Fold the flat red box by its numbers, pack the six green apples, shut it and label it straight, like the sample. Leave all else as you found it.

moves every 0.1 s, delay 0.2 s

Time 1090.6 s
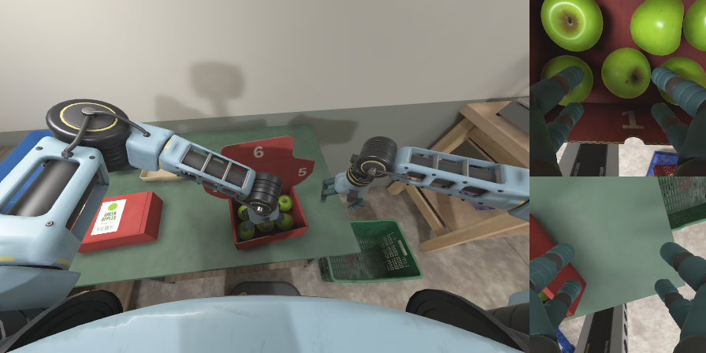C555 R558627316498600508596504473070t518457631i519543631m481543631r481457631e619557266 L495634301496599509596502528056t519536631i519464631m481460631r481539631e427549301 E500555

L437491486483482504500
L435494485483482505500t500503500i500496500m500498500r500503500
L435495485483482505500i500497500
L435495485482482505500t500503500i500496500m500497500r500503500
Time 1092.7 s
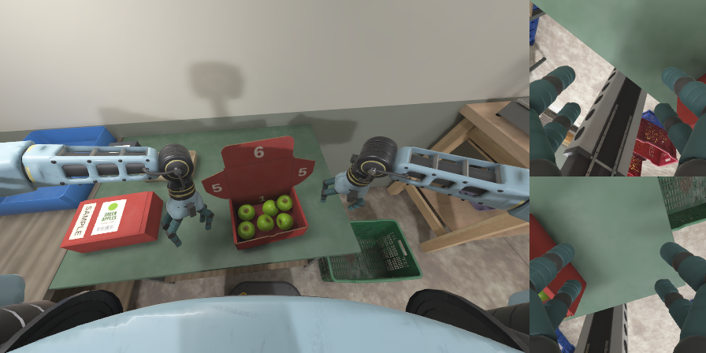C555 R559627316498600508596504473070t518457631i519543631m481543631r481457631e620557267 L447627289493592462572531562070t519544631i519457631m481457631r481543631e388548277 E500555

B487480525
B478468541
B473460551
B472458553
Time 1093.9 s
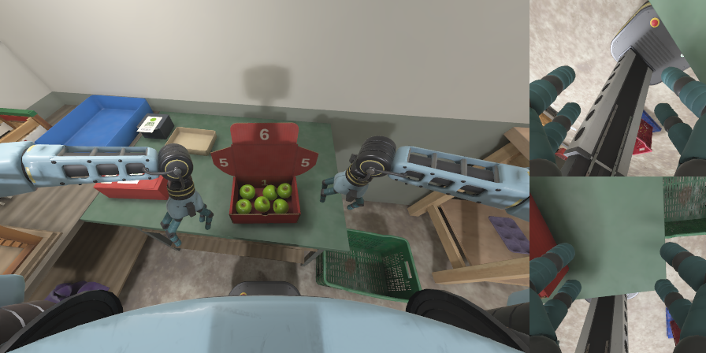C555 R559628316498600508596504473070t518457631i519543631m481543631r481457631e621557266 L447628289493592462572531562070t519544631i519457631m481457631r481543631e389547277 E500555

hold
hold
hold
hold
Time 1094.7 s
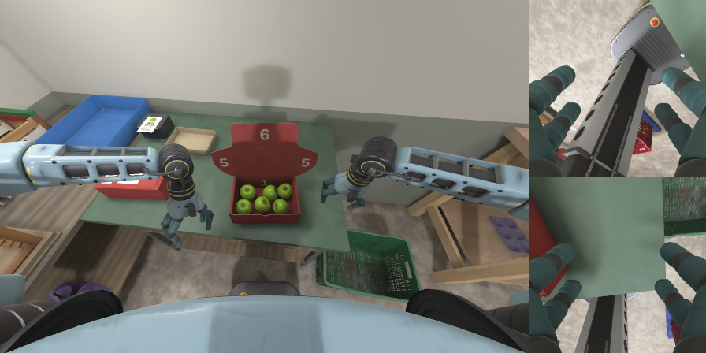C555 R559627316498600508596504473070t518457631i519543631m481543631r481457631e620557267 L447627289493592462572531562070t519544631i519457631m481457631r481543631e388548277 E500555

R504478523496526502500i500495500m500496500r500504500 L487486543505485502500t500495500i500504500m500505500r500495500
R502477525495529502500t500503500m500496500r500504500 L485484548505484502500t500496500i500505500m500505500r500495500
R499477524495529501500t500507499i500491499m500490499r500509499 L486483549506483502500t500496500m500503500r500497500
R497477524495529501500t500505500i500495500m500495500r500505500 L487483548506483502500i500505500m500505500r500495500
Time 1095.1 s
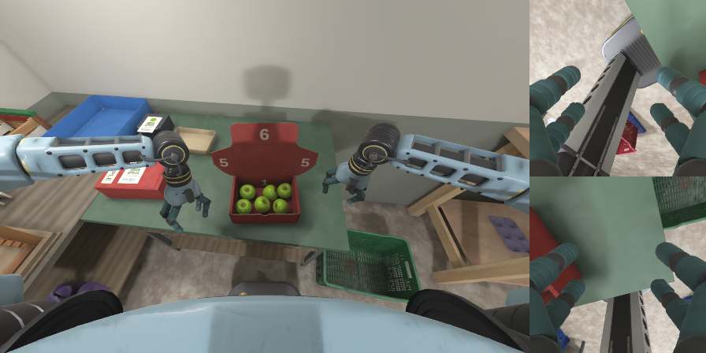C555 R560622322497600504586504449062t518460631i519538631m481539631r481461631e618556270 L443623302496594465562530573061t519539631i519462631m481462631r481538631e388546277 E500555

R494478523495528501500t500505500r500504500 L489483547506483503500t500495500
R491479523495528501500t500503500i500496500m500496500r500504500 L493482546506483503500t500497500i500505500m500505500r500495500e512491512
R487480523495527501500t500506499i500490499m500490499r500510499 L499481544506483502500t500496500i500504500m500504500r500496500e515491515
R484481523495527500500t500505500i500495500m500495500r500505500 L506480542506483502500i500504500m500505500r500495500e517492516
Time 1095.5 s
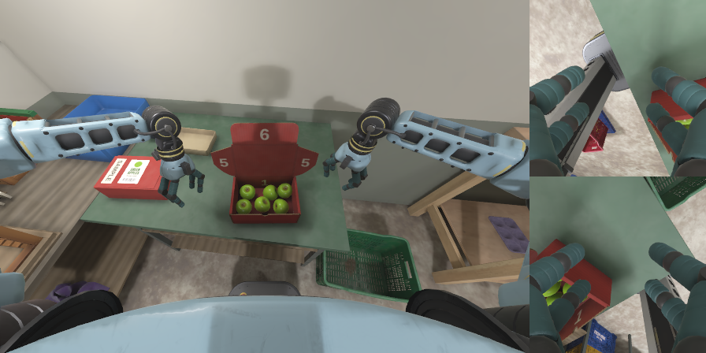C555 R558614331497600499564501423051t518466631i519533631m481533631r481467631e614555277 L439618319500596471545526585052t519534631i519466631m481466631r481534631e390544279 E500555

R481482522495527500500t500501500i500499500m500500501r500501500 L513480540506483501500t500494499i500509498m500510498r500490498e520493518
R478483521496526500500t500504500i500495500m500496500r500505500 L519480537505483501500t500495500i500505500m500505500r500495500e523493519
R476483521496526500500t500504500i500498500m500498500r500502500 L525478535505482501500i500504500m500504500r500496500e526492520
R475484521495526500500t500503500i500496500m500495500r500504500 L531477533505482500500t500496501i500503501m500503501r500496501e528493520
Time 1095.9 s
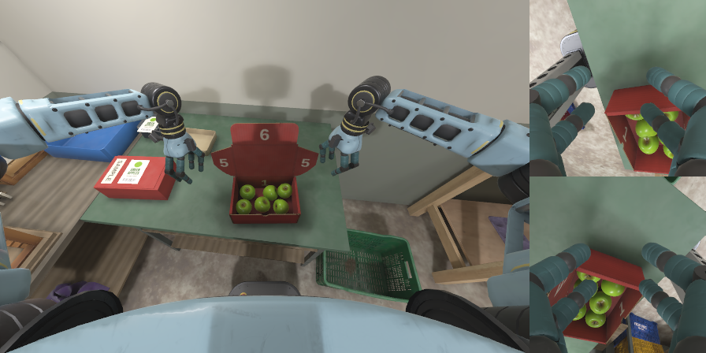C555 R552608338495600494536496407042t518470631i519528631m481528631r481472631e606553285 L443611333503597477526521594040t519529630i519473630m481474630r481526630e396541285 E500555

R475484521495526499500t500503500r500503500 L535477532505482500500t500496500i500504500e531493520
R475484520495525499500i500497500m500497500r500503500 L535478530505483500500t500496500i500504500m500504500r500496500e533491519
R477486518496522500500t500505499i500492498m500492498r500508498 L531481526505485500500t500499500i500502500m500502500e529493515
R481488514497518500500t500501500i500499500m500499500r500501500 L524485519504488500500t500496499i500507499m500507498r500493498
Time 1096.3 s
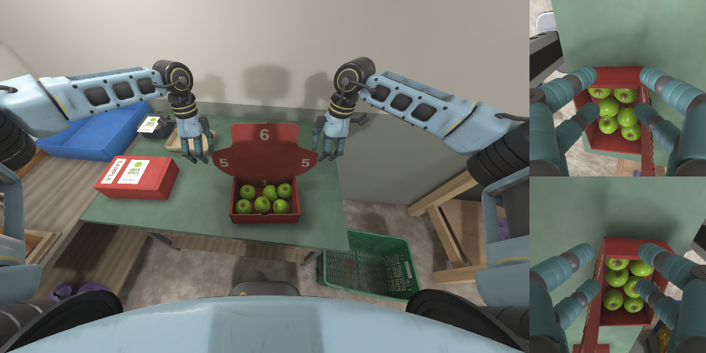C555 R543603346493599489506489401033t518474631i519524631m481524631r481476631e596552293 L454604345507598483506517598032t519524631i519476631m481476631r481523631e406538291 E500555

R488492508499511500500t500503500i500495499m500494499r500505499 L514491510t500499500i500502500m500503499r500497499
Rt500502501i500501501m500501501r500499501 L506495504t500495499i500507498m500507498r500493498
Rt500502500i500497500m500497500r500503500 Lt500500501i500501500m500501500r500500501
Rt500499500i500502501m500502501r500498501 Lt500500501i500498501m500497501r500503501
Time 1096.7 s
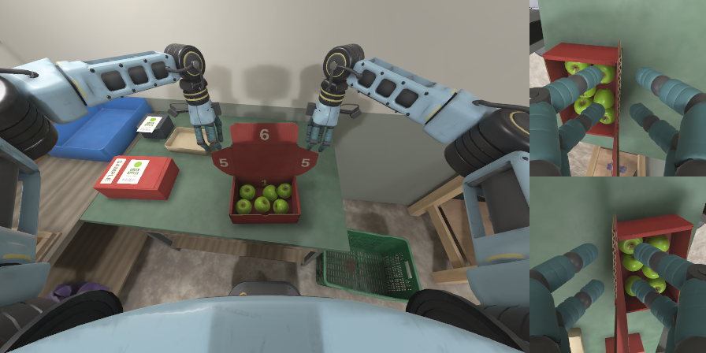C555 R538600350492599487490486401026t518477631i519520630m481519630r481480630e590550296 L460600350509599487495514599026t519522630i519480630m481481630r481519630e412537294 E500555

R500500499500500500500t500500501
Rt500500501
Rt500501500m500502500
L500500498
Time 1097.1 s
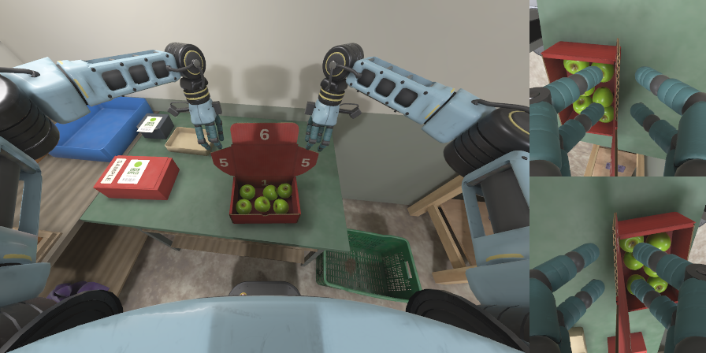C555 R538600350492599487490487401027t518478631i519521631m481521631r481479631e590550296 L460600350509599487495513599027t519522631i519479631m481479631r481521631e412537294 E500555

R500507497t500503499i500497499m500496499r500504499 L501507497t500497499i500504499m500503499r500497499
R499520496500498500500t500507498i500490497m500489497r500510497 L502521495500502500500t500493498i500510497m500510497r500490497
R499529495t500501500i500498500m500498500r500502500 L503529494500503500500t500498499i500503499m500502499r500498499
R498530495500498500500t500505499i500492498m500493498r500508498 L503530495500503499500t500495499i500508498m500507498r500493498
R498524495500500500500t500498501i500502501m500502501r500498501 L502524495500501499500t500498501i500501501m500501502r500499502
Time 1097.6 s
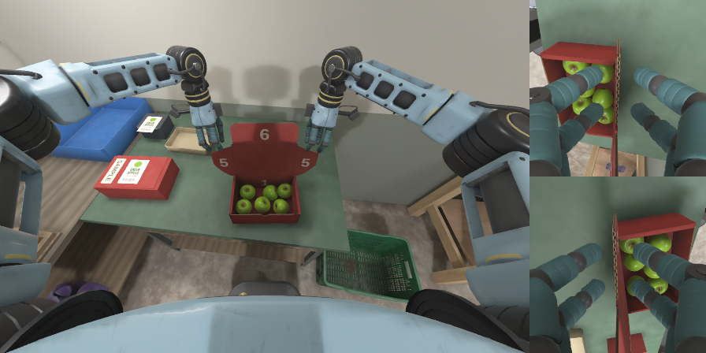C555 R538603349492599487491486401018t518482630i519517630m481516630r481484630e590553296 L460604350508599487496514599018t519518630i519483630m481483630r481517630e412539295 E500555

R498517495500502500500t500503499i500496499m500495499r500505499 L502517495500497500500
R498510494500508499500t500502501i500499502m500499502r500501502 L502510492500490502500t500497501i500501502m500501502r500499502
R499504492500515498500 L502504489500480503500t500499501i500500501r500500501
R498500489500524497500t500503501i500498501m500498501r500502501e506495497 L503500487500471504500t500496499i500505499m500505498r500495498
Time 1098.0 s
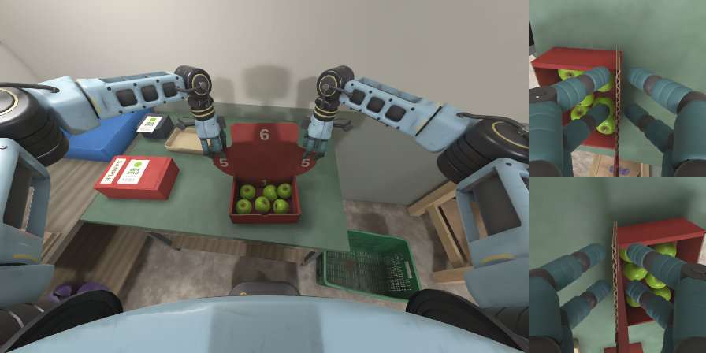C555 R537612348492599487490486401015t518483630i519515630m481514630r481486630e591555295 L461612348509599486496514599014t519516631i519486630m481485631r481515631e411542295 E500555

R496498487500531496500t500504500i500497500r500503500e507496496 L504498485500464505500t500492497i500512495m500513495r500487495
R494497485500537495500t500502499i500496499m500496499r500504499e507495496 L506497484500460505500t500487494i500519491m500519491r500481491
R491497484500542494500t500506497i500490496m500490496r500510496 L508497484500457506500r500484492
R489497485500544494500t500510496i500484493m500484493r500516493 L510496485500455506500t500489495i500511495r500489495
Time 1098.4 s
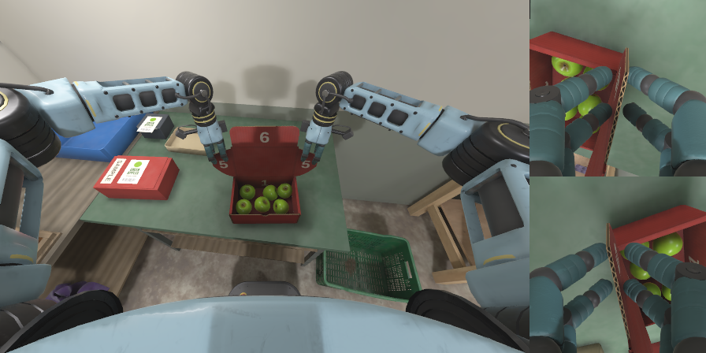C555 R536612345492599489462487408009t518487631i519512631m481512631r481488631e593554294 L462612344508599490463513592004t519512630i519492629m481489630r481508629e409539293 E500555

R488497486500545494500t500512495i500483492m500483492r500517492 L513496486500454506500i500509496m500515493e507487501
R487498488500545494500t500509496i500489494 L515497488500455506500t500490496e511487503
R485498489500543494500i500490495 L516497489500456506500m500514494e514488504
R485498492500541495500 L515498492500458505500e515491505
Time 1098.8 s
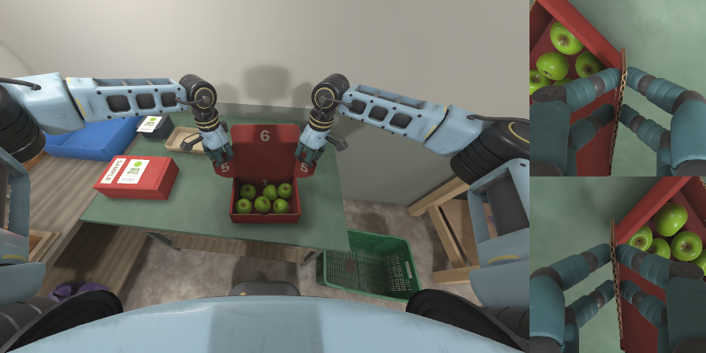C555 R533611340495600493421492439000t519490629i519504628m481507629r481493629e594553294 L466612340505600493421508561000t519510630i519496627m481491629r481506628e410535292 E500555

R484498494500538495500m500487493r500515492 L515498494500461505500i500510495r500488494e516492505
R486497496500532496500t500507497i500492496m500489494r500513493 L513497496500467504500e515494505
R489496497500524497500t500506498i500494497m500491496r500511495 L511496497500474503500e513495504
R495493498500511499500t500503499i500497498m500495498r500506497 L505494498500487501500t500496498i500505498m500506497r500493497
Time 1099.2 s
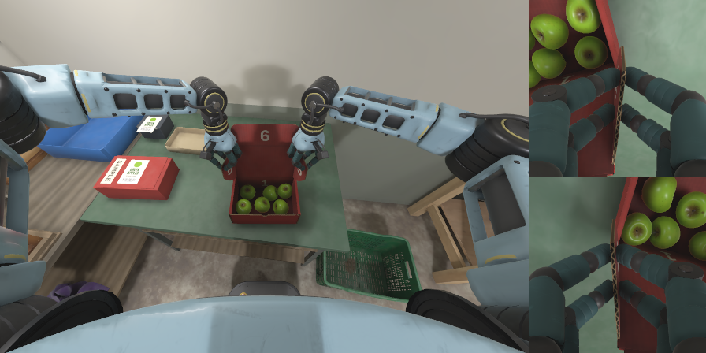C555 R528611338499600495402498482000t519490629i519505628m481506629r481492630e590552296 L470611338501600495401502517000t519510630i519496628m481492629r481506628e414532294 E500555

R501490498500495501500t500500499i500499500m500501500r500501500 L499490499500504499500t500501500i500501500m500499500r500499500
R506484500500482503500t500498500i500502500m500502500r500498500 L493484500500517497500t500502500i500498500m500498500r500502500
R510478502500474504500t500496500i500503500m500504500r500497500 L489478502500526496500t500503500i500496500m500496500r500503500
R512473504501470505500t500499500i500501500m500501500r500500499 L487473504500530496500t500501500i500498500m500499500r500501499
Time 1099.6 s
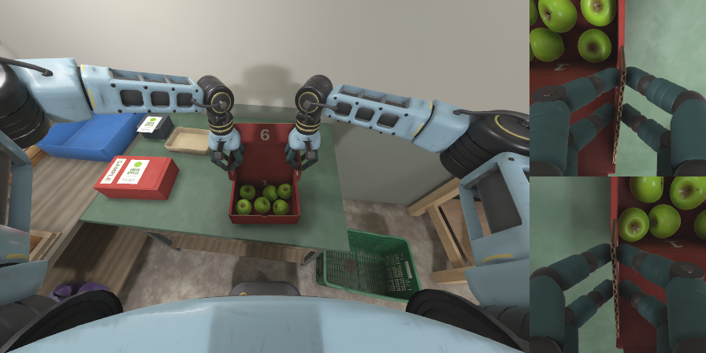C555 R527609338500600495400499492000t519489629i519506628m481507629r481491630e590551296 L472609337501600495400501505000t519512630i519495628m481491630r481508629e414530293 E500555

R514471506501467506500t500498500i500503500m500503500r500498499 L486471506501533495500t500502500i500497500m500497500r500502499
R517477510503464508500t500494501i500510502m500509501r500492500 L483477510503536492500t500506500i500491501m500492500r500508500
R520489515506461513500i500512502m500510501r500490500 L480488515506539487500i500489502m500491501r500509501
R522499519508459516500t500493501i500513502m500511501r500490501 L478499519508542483500t500507501i500487503m500490502r500511502
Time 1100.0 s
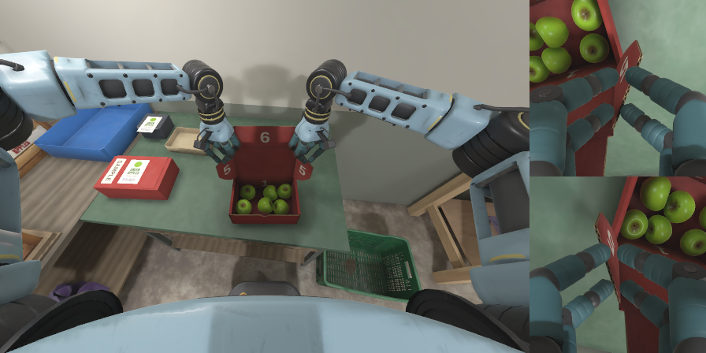C555 R531601340495600495410493458005t519486630i519508628m481510629r481488630e594549294 L468601339505600495408506540006t519514630i519492628m481489629r481510629e409530291 E500555

R523505522510457519500t500495501 L476505521510543481500t500505501m500493501
R523507523510457520500t500495501i500507501m500506501r500495501 L475507522510543481500t500505501i500492501m500494501r500507501
R524508523510457520500 L476508522511543480500
R520512519510458523500t500495500i500506500m500506500r500495500 L480513520510542477500t500505500i500494500m500495500r500505500
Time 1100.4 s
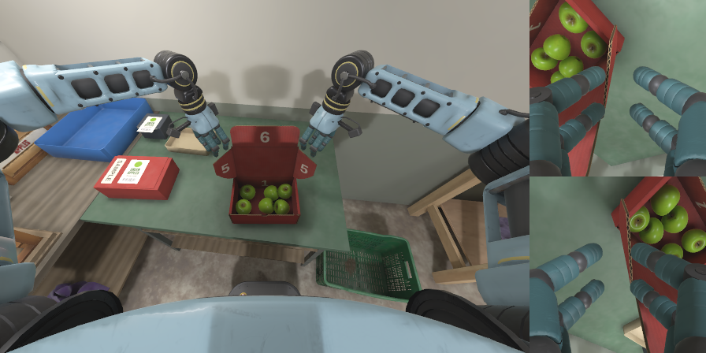C555 R538600347478597497442484420026t519478631i519521630m481521631r481478631e600553290 L461600346522597497440516579026t519522631i519480631m481479631r481521630e400538287 E500555

R514520514508461528500i500504500 L486520515508539472500
R507527509505465532500t500495500i500506500m500506500r500495500 L492527509505535468500t500505500i500495500m500495500r500505500
R502532505502469534500 L498532504503531466500i500496500
R498530501501476530500t500497500r500497500 L501530501502525469500t500503500i500496500m500497500r500504500
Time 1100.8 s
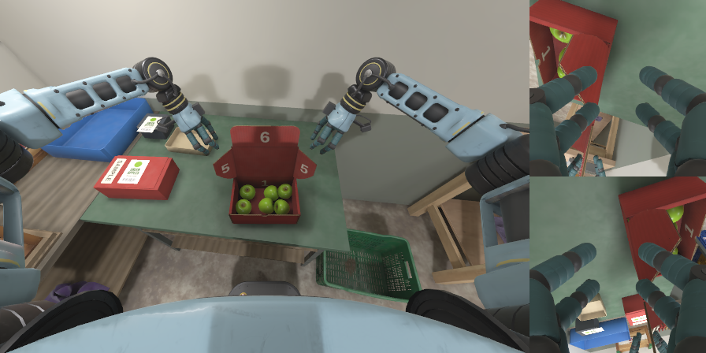C555 R544605353453588489491483402036t519473631i519526631m481526631r481474631e600560290 L455605353547588490489518598037t519527631i519474631m481474631r481526631e399550288 E500555

R497523499501483523500 L502523499501517477500
R498513497501490514500m500501500 L502514498501510486500
R499505497 Lm500499500
hold
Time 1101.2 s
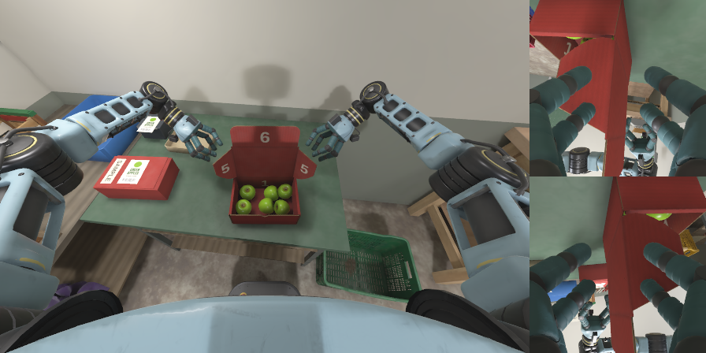C555 R543614354432569473523485404043t519470631i519529631m481529631r481471631e591568292 L455614353568569475521515597044t519530631i519470631m481471631r481530631e407561292 E500555

hold
L500499498500500500500
hold
R499501497500500501500 L502500497500500499500
